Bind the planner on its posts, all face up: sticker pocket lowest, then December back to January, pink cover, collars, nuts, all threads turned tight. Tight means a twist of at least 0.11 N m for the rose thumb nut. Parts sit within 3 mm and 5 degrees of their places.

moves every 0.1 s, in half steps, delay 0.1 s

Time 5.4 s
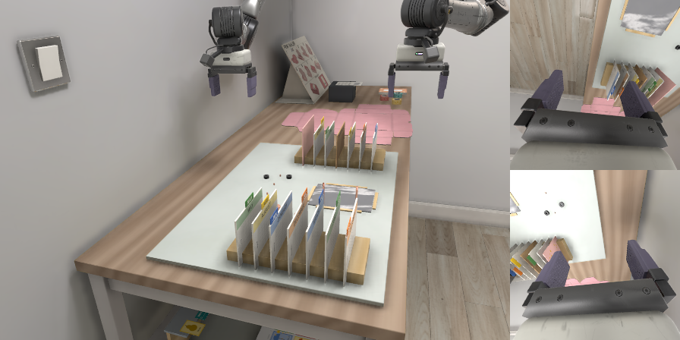C524 R485558509500600500407500537094e491523590 L591556469500600500407500537094e652515524

hold
B502500500
B507500500
B515500500
B523500500
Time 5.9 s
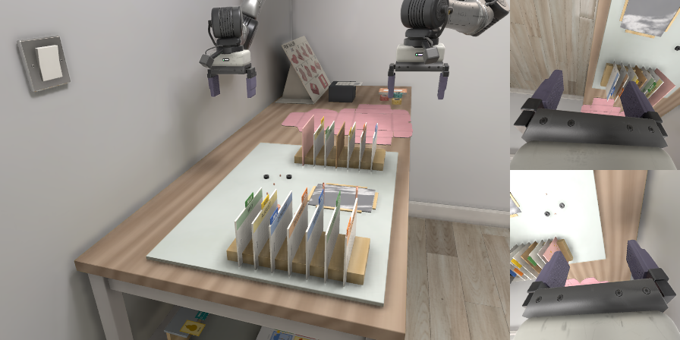C524 R485558507500600500407500537094e491523588 L590556468500600500407500537094e651515523

B531500500
B537500500
B543500501
B549500501
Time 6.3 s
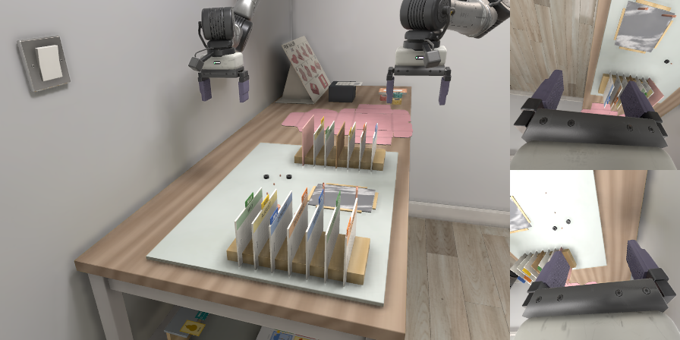C524 R479558494500600500407500537094e486523577 L585556454500600500407500537094e647515511

B554500500
B559500500
B563500501
B565500501
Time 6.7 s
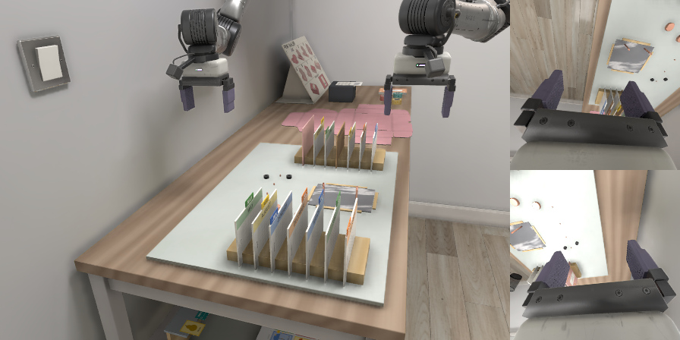C524 R470558471500600500407500537094e478523555 L576556431500600500407500537094e638515489

B567500500
B570500500
B571500500
B571500501
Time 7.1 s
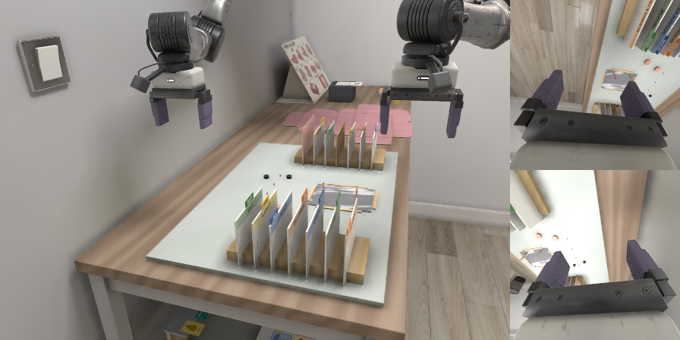C524 R460558442500600500407500536094e467523527 L565556403500600500407500536094e627515461

B570500501
B568500501
B565500500
B562500500
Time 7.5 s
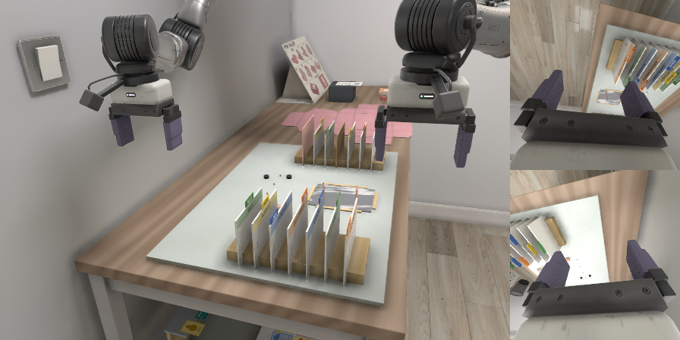C524 R449558413500600500407500536094e456523498 L554556374500600500407500536094e616515433

B558500500
B554499501
B549499501
B543500500
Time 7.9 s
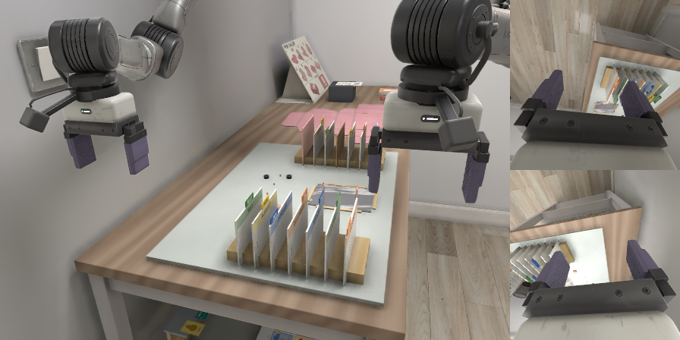C524 R439558390500600500407500536094e446523474 L545556351500600500407500536094e607515409

B536500500
B529500500
B522500500
B515500500
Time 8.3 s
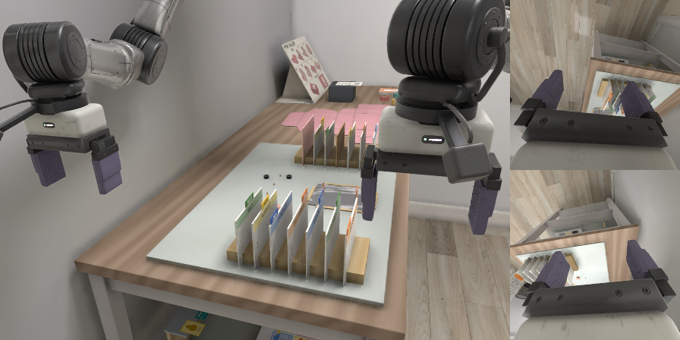C524 R434558376500600500407500536094e440523458 L540556337500600500407500536094e601515393

B507500500
hold
hold
hold
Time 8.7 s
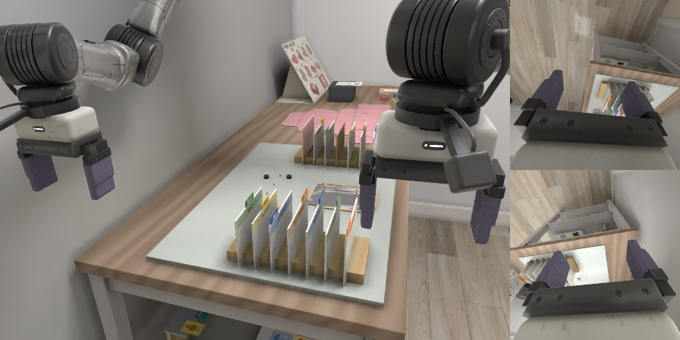C524 R433558374500600500407500536094e439523454 L539556335500600500407500536094e599515390

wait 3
L500500500500500500460
L500500500500500500460
L500500500500500500460
hold
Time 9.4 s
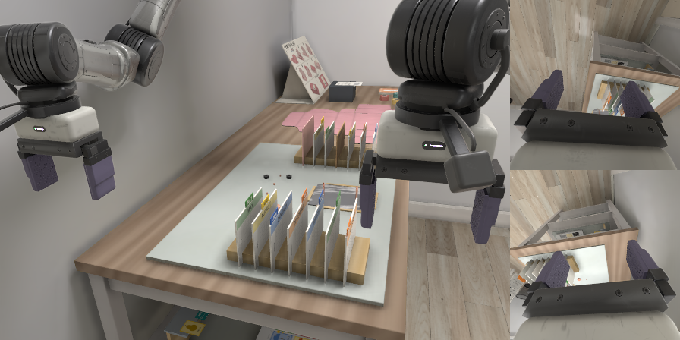C524 R433558373500600500407500536094e439523454 L539556335500600500407500536094e599515390

L500500500500500500460
L500500500500500500460
L500500500500500500460
L500500500500500500460
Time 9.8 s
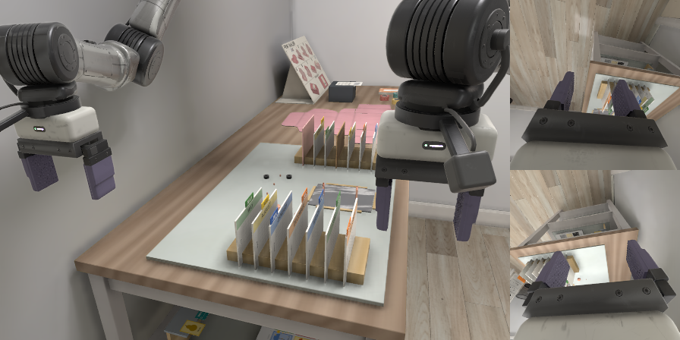C524 R433558373500600500407500536094e439523454 L539556335500600500407500536058e599515390

L500500500500500500464
hold
hold
hold
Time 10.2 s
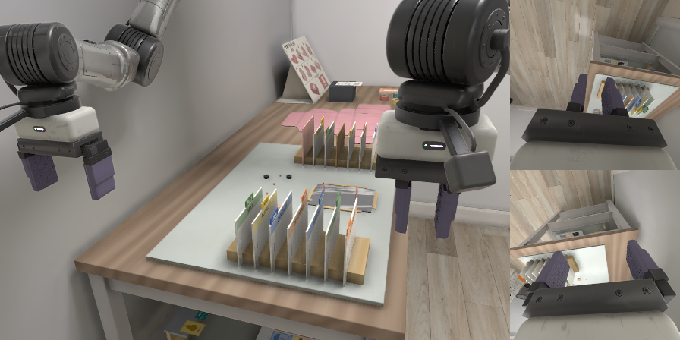C524 R433558373500600500407500536094e439523454 L539556335500600500407500536022e599515390

hold
hold
L500500504498500501500
L501502520495500503500
L505504542488500503500
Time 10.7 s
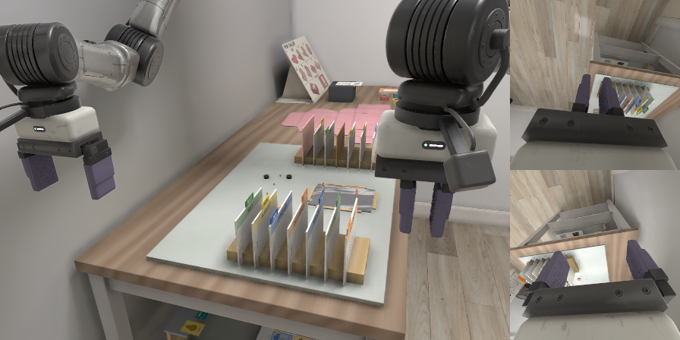C524 R433558373500600500407500536094e439523454 L539556335500600500407500536018e600515390

L510508571487500504500
L512510592487500506500
L513510603489500505500
L512510606490500503500
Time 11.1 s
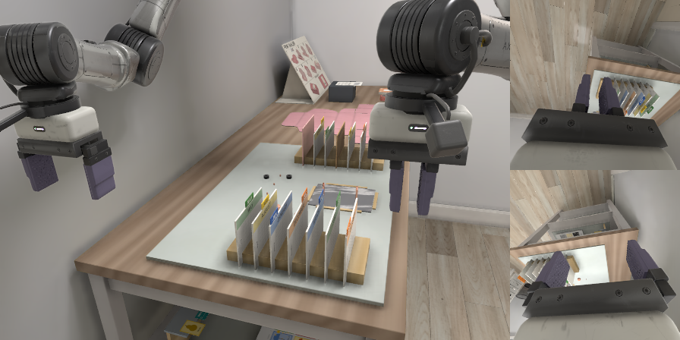C524 R433558373500600500407500536094e439523454 L540557346497600491407500536018e610521399

L511510604492500502500
L511510604495500503500
L514510605495500503500
L514510605495500503500
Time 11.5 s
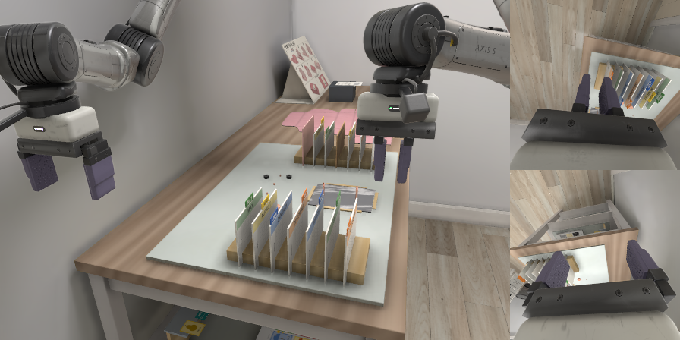C524 R433558373500600500407500536094e439523454 L543559369494599484407500536018e621526412

L511510604495500503500
L511510604495502503500
L512510606495500503500e532506556
L514512605494500501500
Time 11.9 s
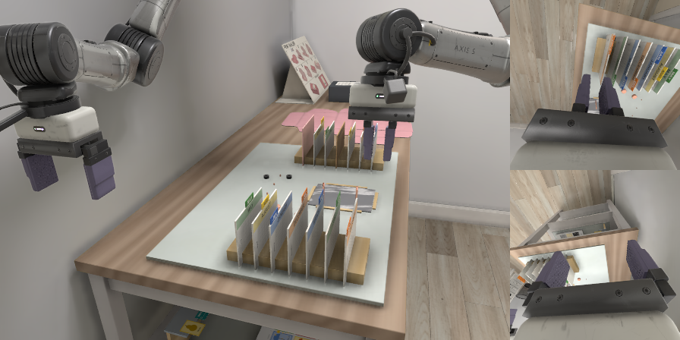C524 R433558373500600500407500536094e439523454 L546561395491597479407500536018e629530425

L513512603494500501500
L512510606495500503500
L511510604495500503500
L512510606495500503500
